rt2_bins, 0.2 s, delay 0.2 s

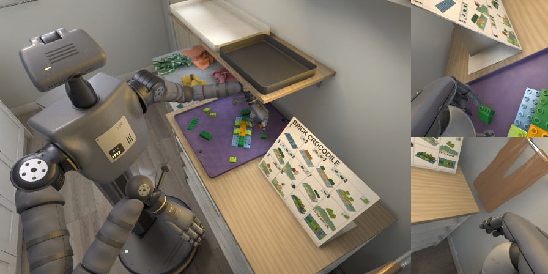R 419 -75 228, 0 0 -100, 99 15 0, 96, tips 15 -12 123, 21 106 124, 4 106 125, -13 107 122, -28 104 102. L 393 580 76, 0 0 -100, -96 26 0, 27, tips 15 -17 124, 15 -76 126, 7 -43 74, -10 -40 66, -21 -40 59. Base. Camera 676 -266 976, -40 54 -74, 85 53 -7

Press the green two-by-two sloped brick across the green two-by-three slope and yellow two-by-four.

0 128 128 128 128 128 128 0 128 128 128 128 128 128 128 128 128 128 128 128 128 128 128 139 130 126 129 127 175 183 128 128 128 128 128 128 128 128 128 128 128 128 128 128 128 128 128 128
